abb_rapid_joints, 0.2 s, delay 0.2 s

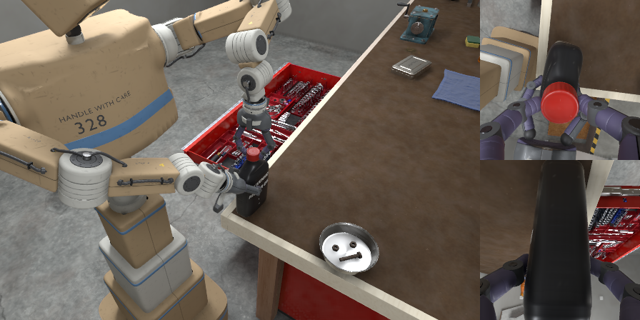R joints 80 -16 -111 59 -23 15 -13, 358 223 116, -8 74 -67, -99 -11 0, 49, tips 0 -35 146, 0 31 146. L joints -62 146 69 114 -76 19 8, 358 244 223, 0 0 -100, 95 33 0, 32, tips 0 25 145, 0 -24 146. Torso joints 752. Camera 823 -312 849, -51 54 -67, 74 67 -1
T_ROB_R: MoveAbsJ [80.1,-15.7,-110.9,59.1,-23.1,14.7,-12.7], vmax, fine, tool0;
T_ROB_R: g_MoveTo 49.2;
T_ROB_R: Set_thumb [0.0,-35.0,145.7];
T_ROB_R: Set_index [0.0,30.7,146.2];
T_ROB_L: MoveAbsJ [-61.9,146.3,69.3,114.4,-76.2,19.2,7.9], vmax, fine, tool0;
T_ROB_L: g_MoveTo 32.2;
T_ROB_L: Set_thumb [0.0,24.8,145.3];
T_ROB_L: Set_index [0.0,-24.1,145.8];
Set_torso [751.8];

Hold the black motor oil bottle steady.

T_ROB_R: MoveAbsJ [80.0,-15.8,-110.9,59.0,-23.1,14.7,-12.7], vmax, fine, tool0;
T_ROB_R: g_MoveTo 34.3;
T_ROB_R: Set_thumb [0.0,-9.8,138.7];
T_ROB_R: Set_index [0.0,-4.3,133.2];
T_ROB_L: MoveAbsJ [-62.1,146.2,70.1,114.3,-76.8,19.3,56.1], vmax, fine, tool0;
T_ROB_L: g_MoveTo 17.7;
T_ROB_L: Set_thumb [0.0,1.2,136.3];
T_ROB_L: Set_index [0.0,8.6,131.4];
